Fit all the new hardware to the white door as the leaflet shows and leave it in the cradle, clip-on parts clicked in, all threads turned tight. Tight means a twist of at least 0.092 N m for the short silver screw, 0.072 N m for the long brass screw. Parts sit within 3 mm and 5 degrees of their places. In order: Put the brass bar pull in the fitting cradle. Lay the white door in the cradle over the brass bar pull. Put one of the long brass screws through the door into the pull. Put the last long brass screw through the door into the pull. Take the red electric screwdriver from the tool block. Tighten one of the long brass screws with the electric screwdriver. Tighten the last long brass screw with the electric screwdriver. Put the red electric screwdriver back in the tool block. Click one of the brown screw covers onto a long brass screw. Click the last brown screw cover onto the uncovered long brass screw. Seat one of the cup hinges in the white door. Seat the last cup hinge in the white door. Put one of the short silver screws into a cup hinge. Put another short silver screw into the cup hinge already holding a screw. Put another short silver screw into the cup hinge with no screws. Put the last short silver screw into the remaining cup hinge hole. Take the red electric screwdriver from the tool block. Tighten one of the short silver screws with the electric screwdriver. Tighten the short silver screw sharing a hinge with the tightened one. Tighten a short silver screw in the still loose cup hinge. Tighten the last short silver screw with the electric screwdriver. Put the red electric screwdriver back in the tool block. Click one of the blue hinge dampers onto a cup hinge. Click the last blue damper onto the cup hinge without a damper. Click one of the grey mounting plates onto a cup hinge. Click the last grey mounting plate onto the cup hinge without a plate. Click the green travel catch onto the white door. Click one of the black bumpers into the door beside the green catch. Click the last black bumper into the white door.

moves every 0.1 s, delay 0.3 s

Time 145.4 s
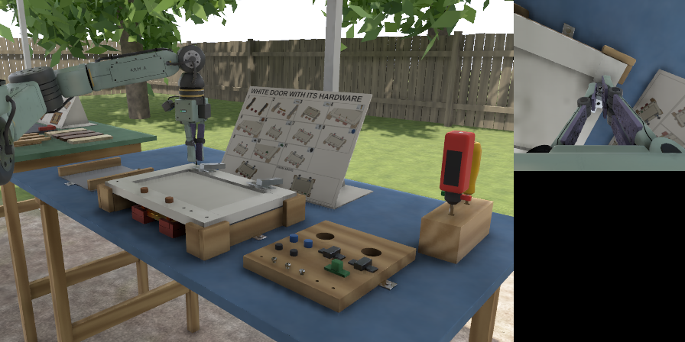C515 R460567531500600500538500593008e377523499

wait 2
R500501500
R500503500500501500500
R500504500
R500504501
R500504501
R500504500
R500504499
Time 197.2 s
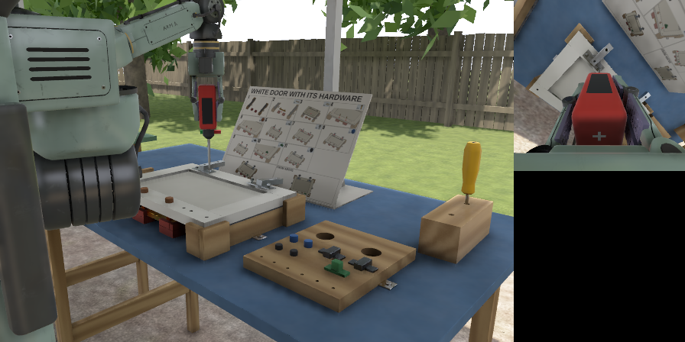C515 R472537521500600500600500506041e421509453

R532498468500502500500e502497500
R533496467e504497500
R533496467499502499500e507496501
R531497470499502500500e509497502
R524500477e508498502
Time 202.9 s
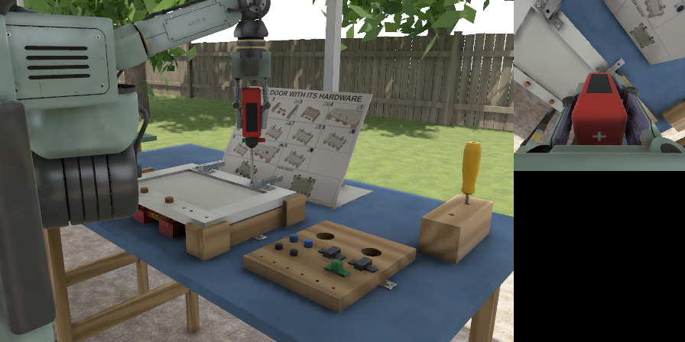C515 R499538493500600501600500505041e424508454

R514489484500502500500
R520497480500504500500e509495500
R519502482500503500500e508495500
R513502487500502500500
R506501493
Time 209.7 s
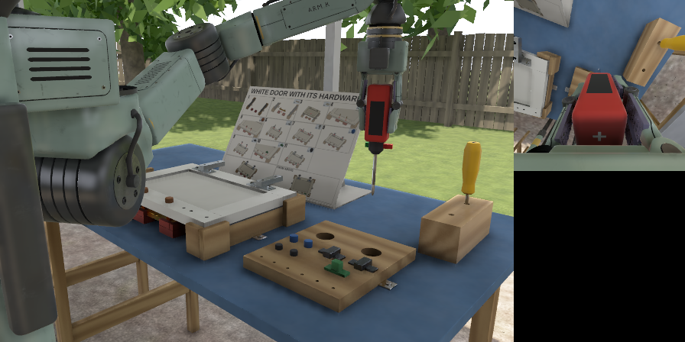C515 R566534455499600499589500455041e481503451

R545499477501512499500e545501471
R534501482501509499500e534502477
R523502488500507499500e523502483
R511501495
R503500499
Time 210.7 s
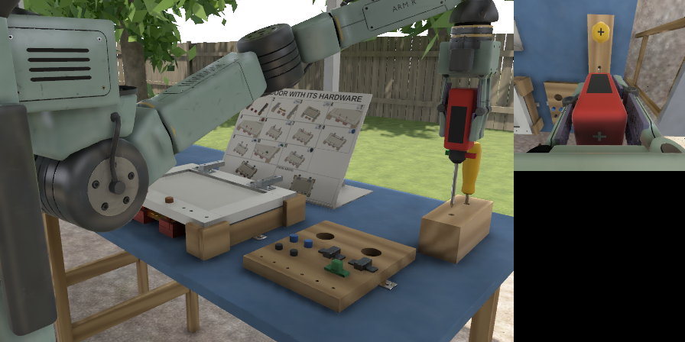C515 R593534441500600499575499434041e508505435

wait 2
R500504500
R500509500
R500513500
R500516500
R500522500
R500529500e496512510
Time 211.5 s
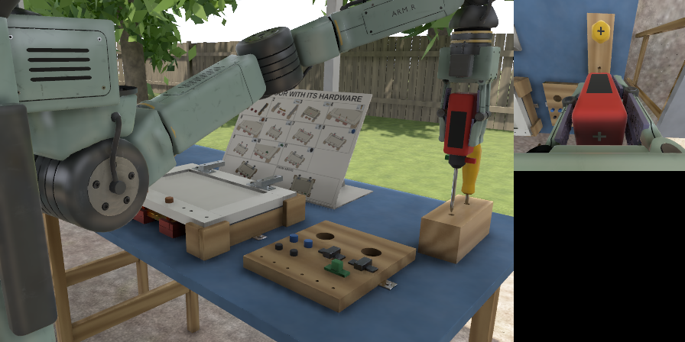C515 R593538441500600499575499434041e507507437

R500530500e496510509
R500524500500499501500
R499513500
R499503500500500500500
hold
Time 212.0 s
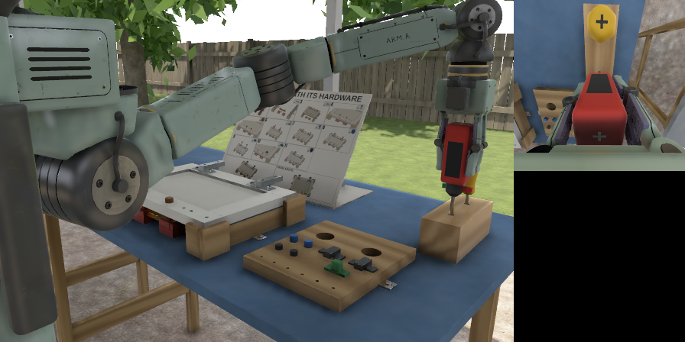C515 R593553441500600500575500434041e505513442

hold
R500499500
hold
R500500500500500500518
hold
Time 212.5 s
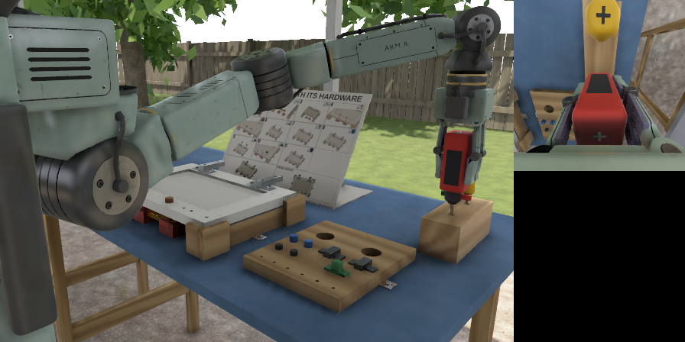C515 R593554441500600500575500434041e505513442

hold
hold
hold
hold
R500491500
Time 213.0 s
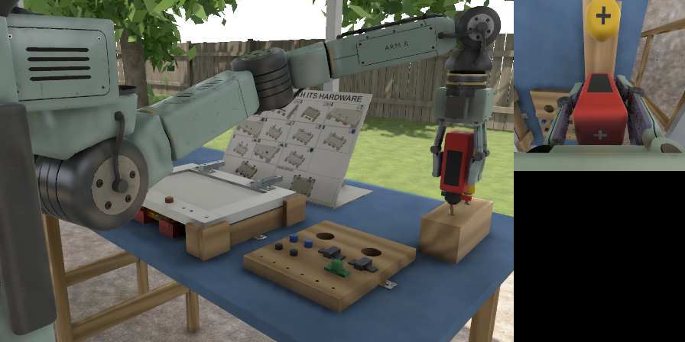C515 R593554441500600500575500434060e505513442

R500476500
R500465499
R500463500
R500462500e507480484
R500462500e508479482
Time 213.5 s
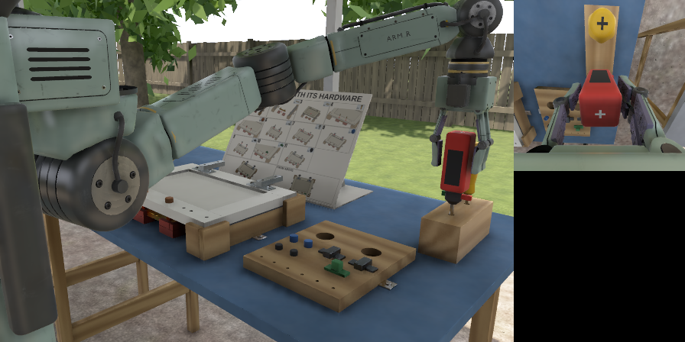C515 R593545441500600500575499434060e506510440

R498461500e508480481
R495460499e506481481
R490469499501496500468
R483484499501489500500
R476503500500483501500
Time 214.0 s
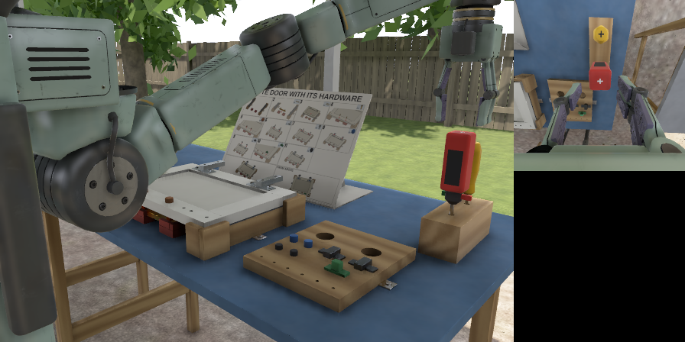C515 R592524441500600499575499434060e510499430

R471514501500481501500
R469519500500481500500
R467520498499481500500e461504528
R468521498499481501500e463502522
R468521499499481501500
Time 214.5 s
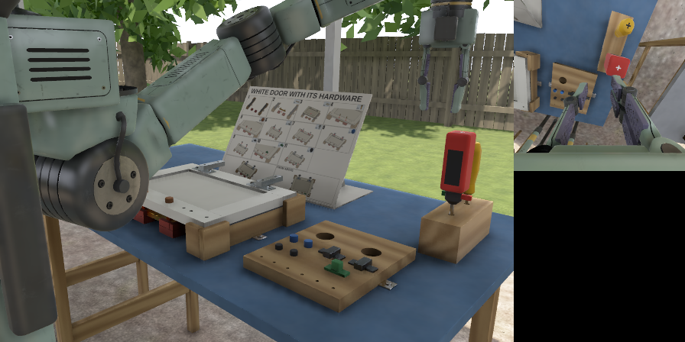C515 R579524441500600501591500459030e495499442

R467521499499481500500
R467521499499481500500
R468520499499481501500
R469520499499481501500e467502509
R468521499499481501500e465500507
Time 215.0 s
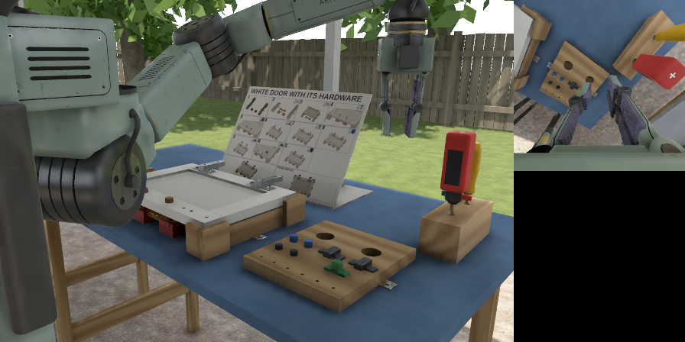C515 R561535440501600501600499493028e475501452

R467520498499481500500
R468519498499481500500
R469520499500481501500
R468520499500481501500e467501501
R469520499499482500500e466500499
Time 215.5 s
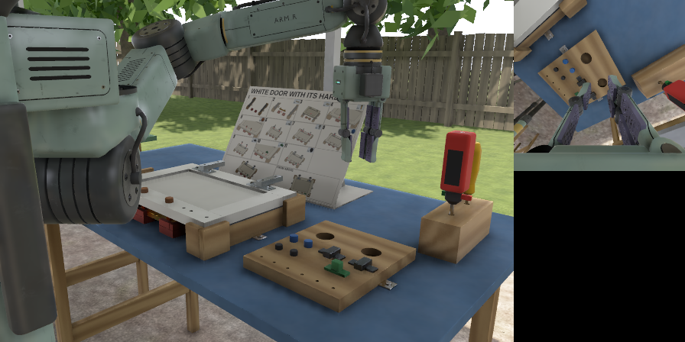C515 R544546439501600500596499529028e456502456

R468520499499481501500e468508501
R470520499499481501500e473520505
R475522499500483500500e476520504
R481522499500487500500e481510500
R487523499500492501500
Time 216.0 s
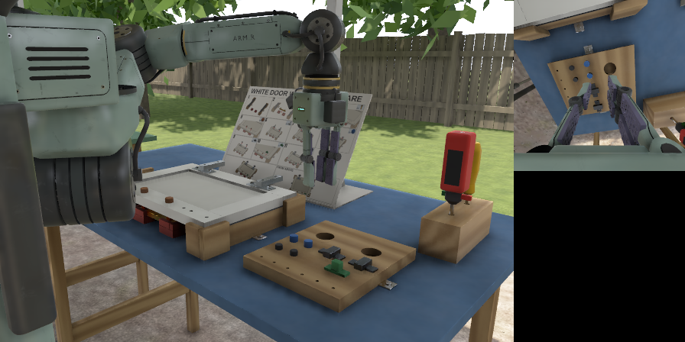C515 R526558438500600500579500561028e439507457

R491526500
R495527500
R498529500
R500528500e500510503
R500526500
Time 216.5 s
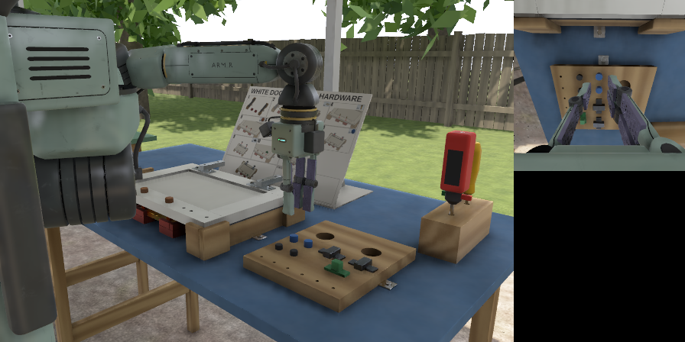C515 R520571438500600500570500571028e432513458

R499518500
R500508500
hold
R500500500
hold
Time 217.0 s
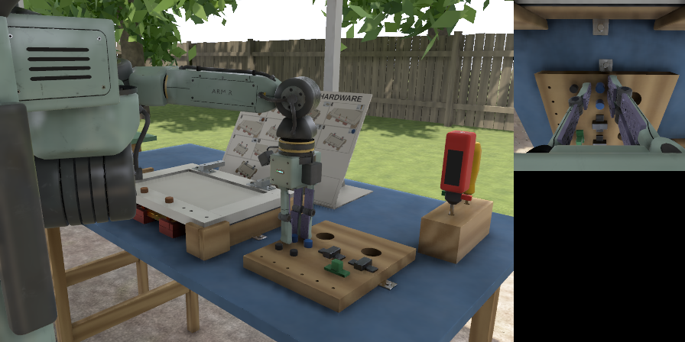C515 R520582438499600500570500571028e432518459

hold
hold
hold
hold
hold
R500500500500500500479
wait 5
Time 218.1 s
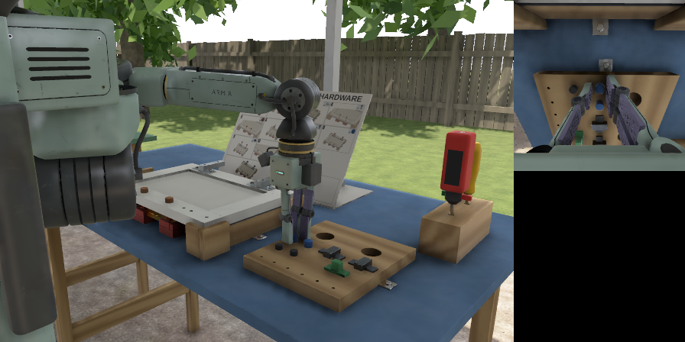C515 R519582438500600500570500571015e432518459

hold
hold
R500497500
R500491500
R500483501
R499476502
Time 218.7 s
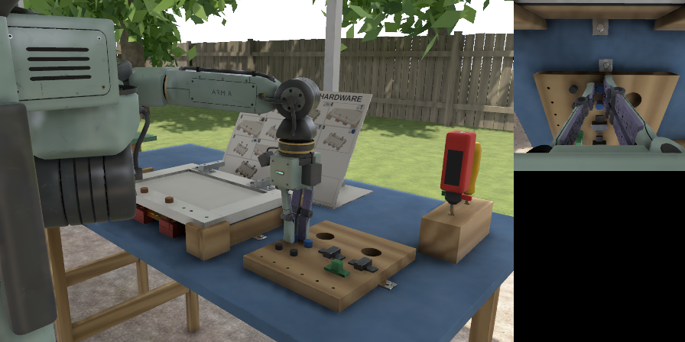C515 R519582438500600500570500571013e432518459

R495472509e492488495
R487471522e483489492
R480477534e475497492
R476487542e474504493
R474494545e474506493
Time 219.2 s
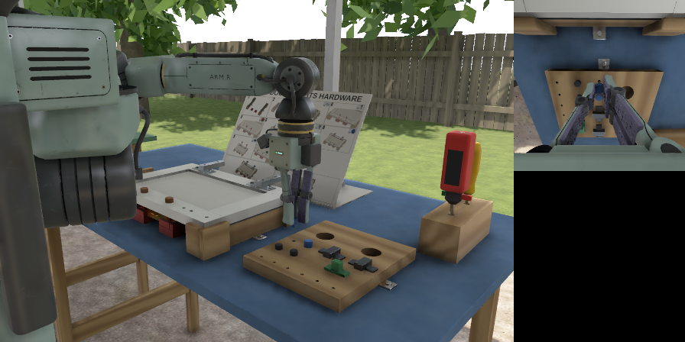C515 R518571441500600500570500571013e428513457

R473497547e476505492
R473497546e480506493
R473496546e483506494
R473496546e485504494
R474496545e490504496
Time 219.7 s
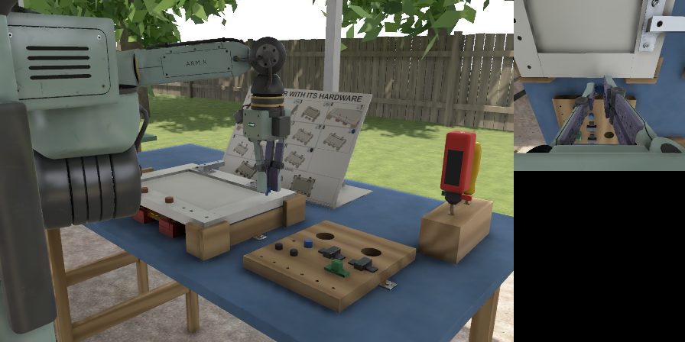C515 R504565464500600499570501571013e415516453

R474496546e493503497
R474496547e497502499
R474497545e499501500
R474497545e502500501
R473496546e504501502
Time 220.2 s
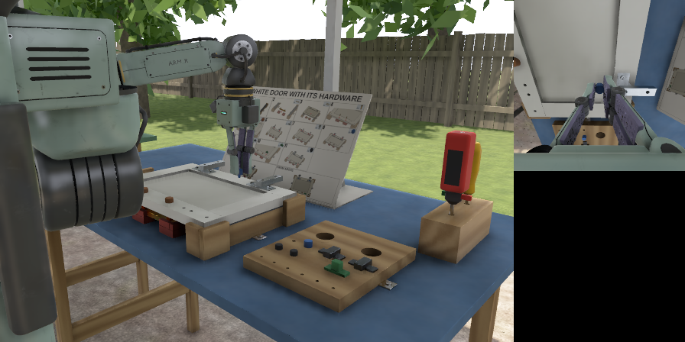C515 R489562490500600499570501571013e410518451

R474495546e508500504
R475496545e511499505
R476498543e514499506
R482504534e512503506
R490512521e506507504
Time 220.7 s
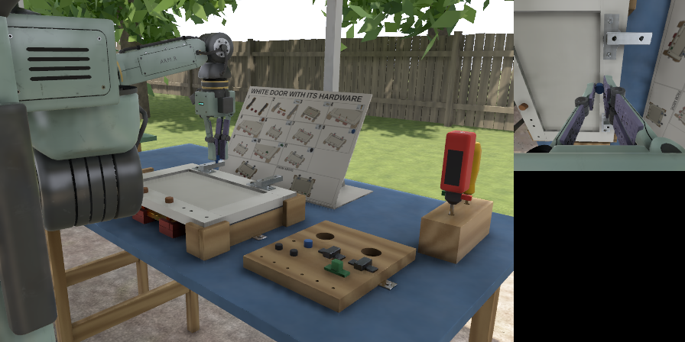C515 R475560514500600499570501571013e413519453

R496514509e500506501
R499508503501500500500
hold
hold
hold
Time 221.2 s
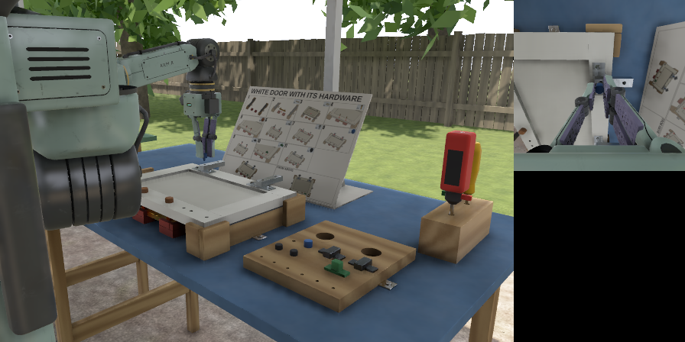C515 R467564527499600500570501571013e416521455

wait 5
R501501500
R502502500
R502504500
R500505500
R500505500
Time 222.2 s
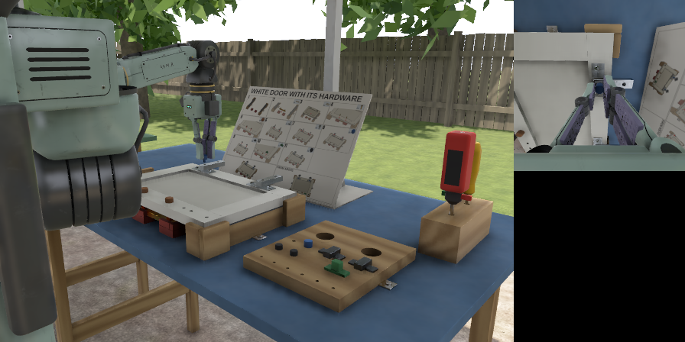C515 R468565527500600500570500571013e416521455

R500504500
R500504500
R500505500
R500505500
R500506500
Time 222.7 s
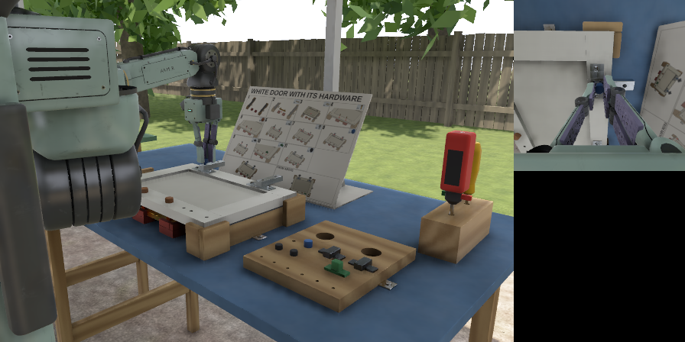C515 R468567527499600500570500571013e416522455

R500508500
R500510500
R500512500
R501513500
R501514500
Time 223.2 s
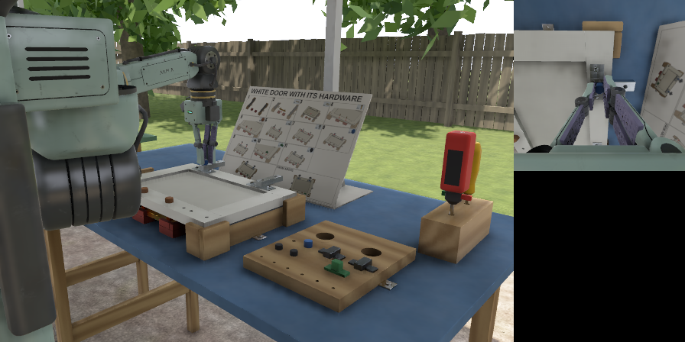C515 R468568527500600501570500571013e416523455

R500502501500500500500
R500501501499500500500
hold
hold
hold
hold
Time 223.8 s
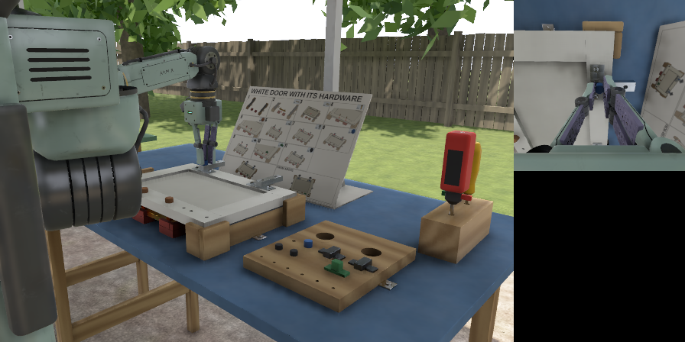C515 R468568527500600500570500571013e416523455

R500501500500500500513
hold
hold
hold
R500499500
R500493500
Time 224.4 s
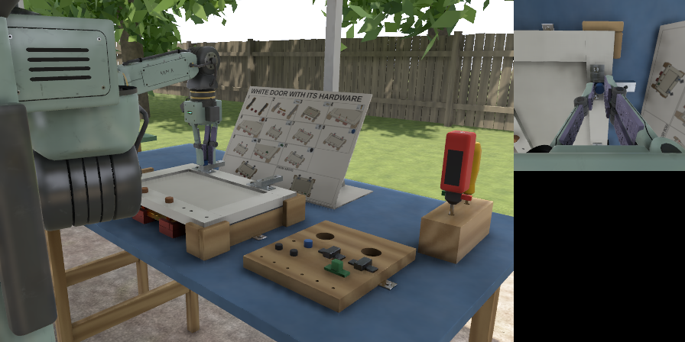C515 R468568527500600500570500571022e416523455

R501484500
R505484493
R511491482
R517499471e488498494
R523503461e487499494
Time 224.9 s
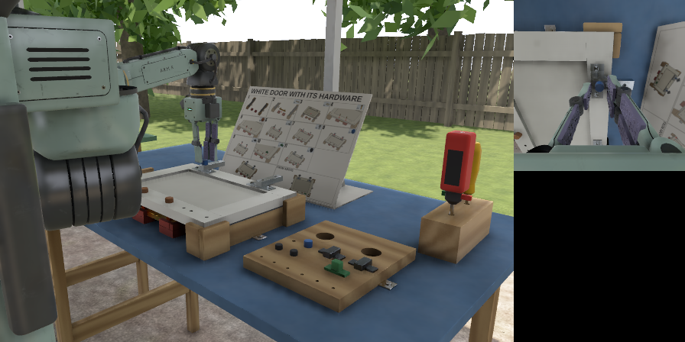C515 R468563527500600500570500571026e416521455

R526504456e490498495
R528504454e492501496
R527504455e496501498
R527505455e500500500
R527504455e502499501
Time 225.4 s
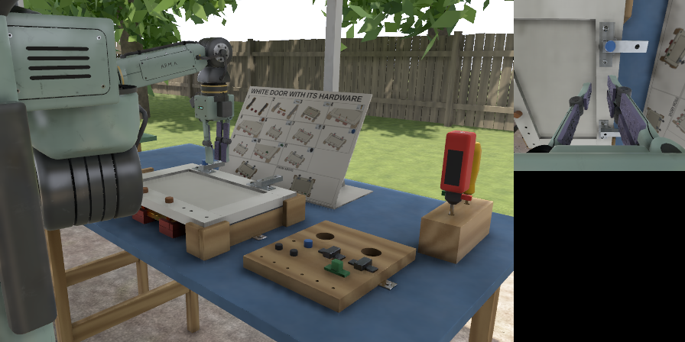C515 R480563508499600501570500571026e410521452

R528504454e504499502
R528505454e508500504
R528505455e511498505
R528504455e514497506
R528504455e517497507
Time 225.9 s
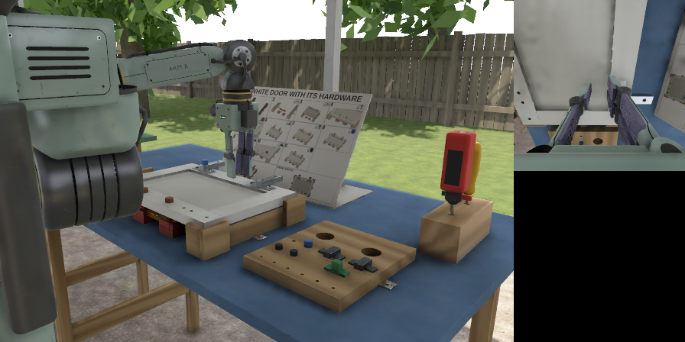C515 R496566481499600501570499571026e411520452

R528504454e520495507
R528504454e523495508
R527504456e526495508
R527504456e529496508
R526507457e531496507
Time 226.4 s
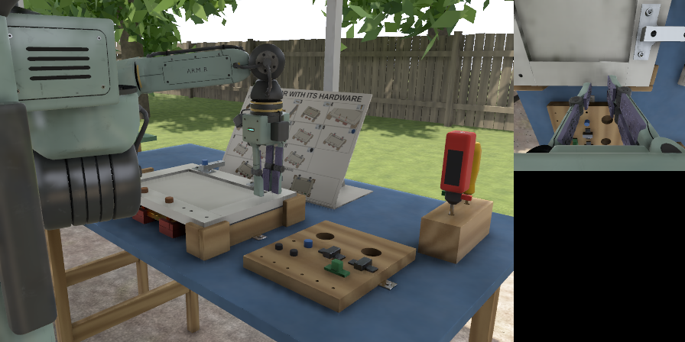C515 R510568458499600501570500571026e422517456

R524510461e530497506
R517515471e524501505
R511521482e516505504
R505523491
R502523497
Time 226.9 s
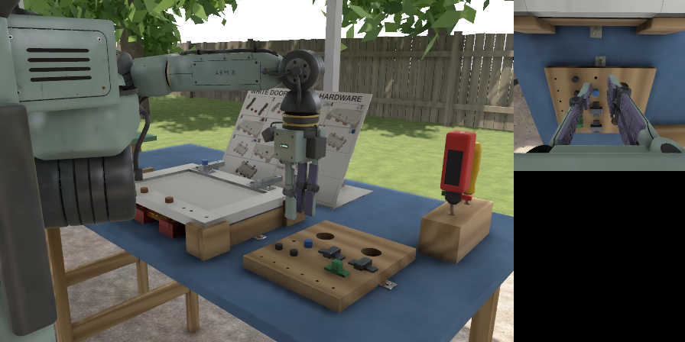C515 R523572436500600501570500571026e438515460

R500516499
R500506500
hold
hold
hold
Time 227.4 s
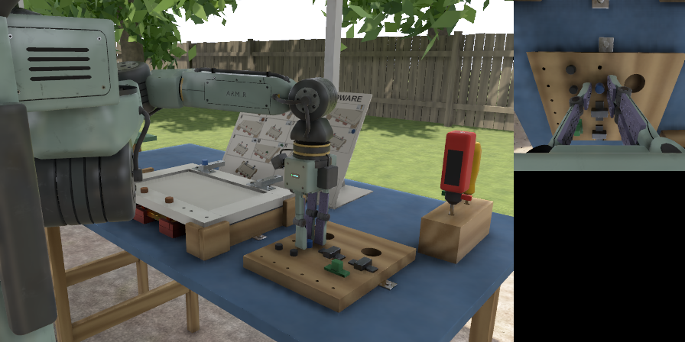C515 R525583432500600500570500571026e440519461

hold
hold
hold
hold
R500500500499500500481
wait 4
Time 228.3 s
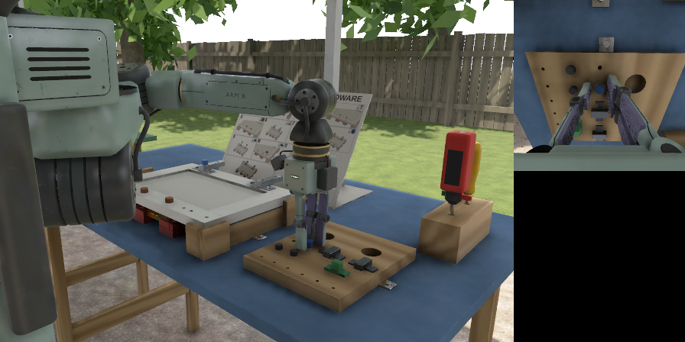C515 R525583432500600499570500571021e440520461

hold
R500498500
R500493500
R500486501
R499479503
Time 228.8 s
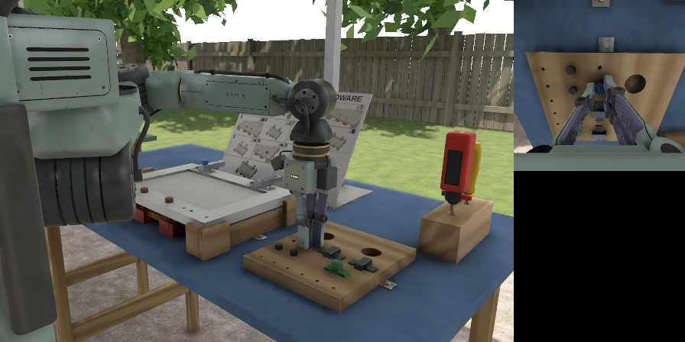C515 R525582432500600499570500571013e440520461

R497475510e493487496
R491477525
R486483539
R484488547e476504496
R483492550e479502495
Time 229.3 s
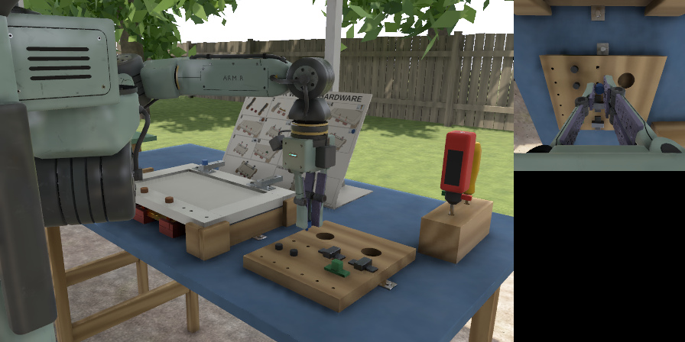C515 R523570440500600499570500571013e436515460

R483493550e482503496
R482493550e485502496
R483493549e489501497
R483493550e492502498
R483493548e496501499
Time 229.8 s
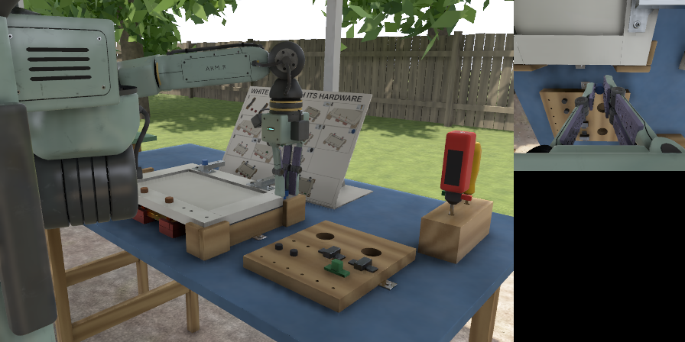C515 R514566464500600499570501571013e425517457

R485495543e498500499
R489500532
R494504520
R498503509
R500501502
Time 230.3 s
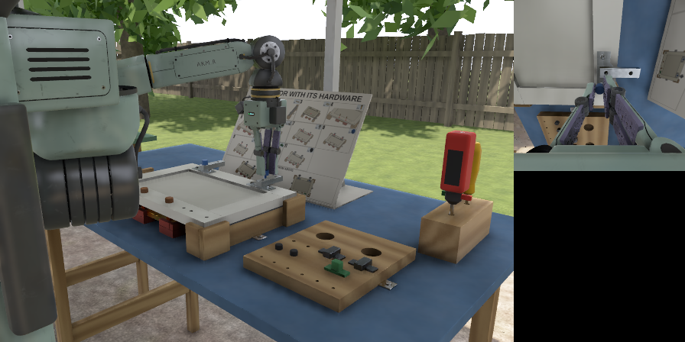C515 R506563488500600499570501571013e423519457

hold
hold
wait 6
R500502500501500500500
R501503500
R500504500
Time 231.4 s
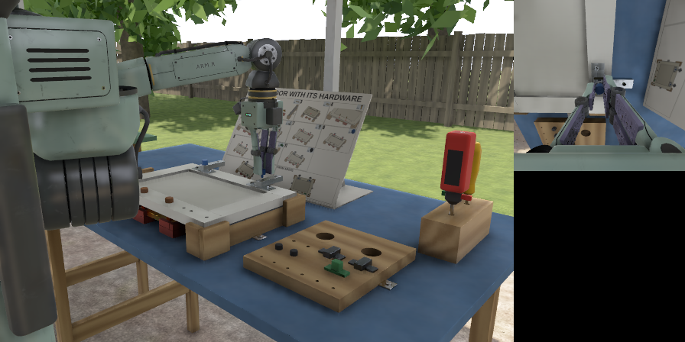C515 R505564490500600500570500571013e423519457

R500505500
R500505500
R500505500
R500506500
R500505500
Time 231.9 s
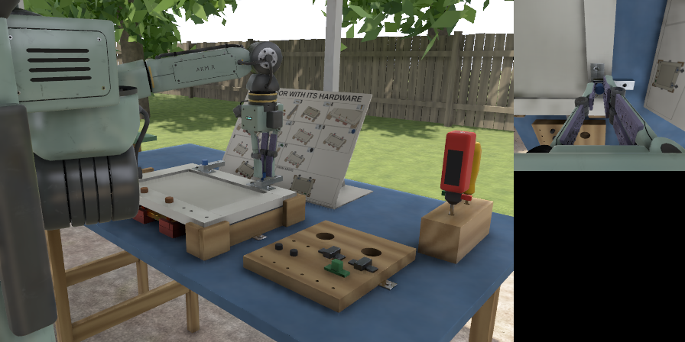C515 R505566490500600501570500571013e422520457

R500505500
R500507500
R500509500
R500511500
R500513500
R500514500
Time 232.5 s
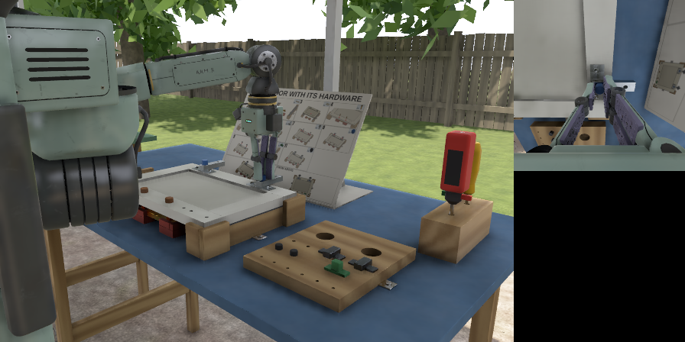C515 R505568490500600501570499571013e422521457

R501501501
hold
R500500500
hold
hold
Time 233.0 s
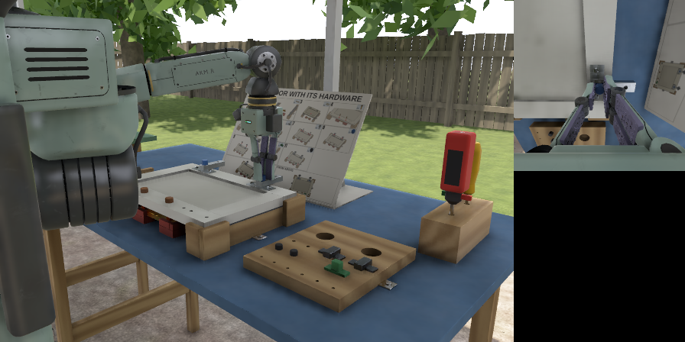C515 R505568490500600500570500571013e422522457

hold
R500500500500500500512
hold
hold
hold
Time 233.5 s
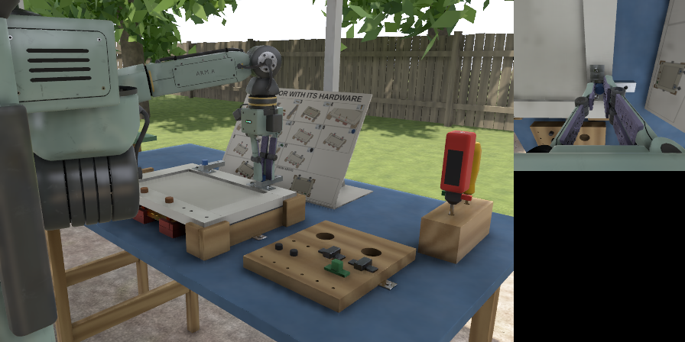C515 R505568490500600500570500571015e422522457

R500497499
R500488499
R502481497500500500515
R505481490
R509488480e504490499
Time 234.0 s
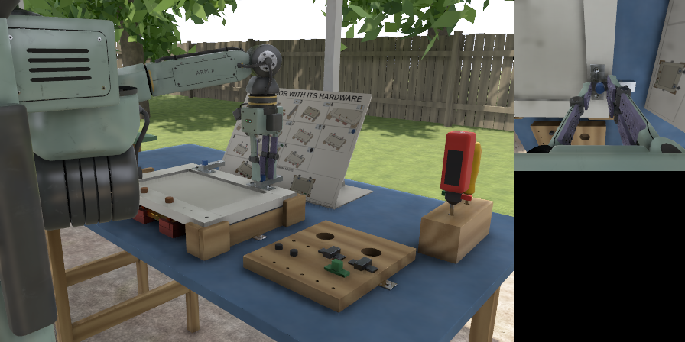C515 R505566490500600500570500571026e422521457

R515500466e504494500
R519510456e505501502
R521514452e508502503
R521514453e511499503
R521514452
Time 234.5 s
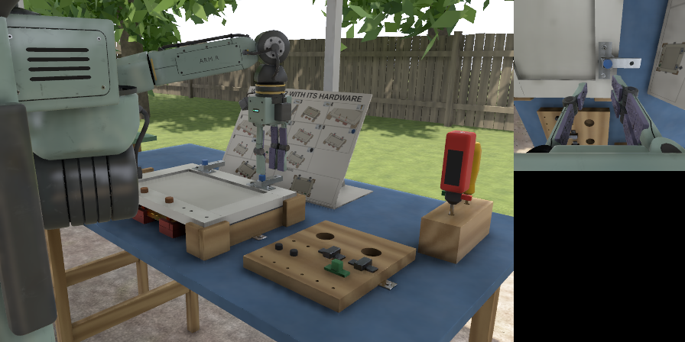C515 R511562476500600501570500571041e425518457

R521514451
R521514451e522500505
R521514453e525497504
R521514453
R521514453
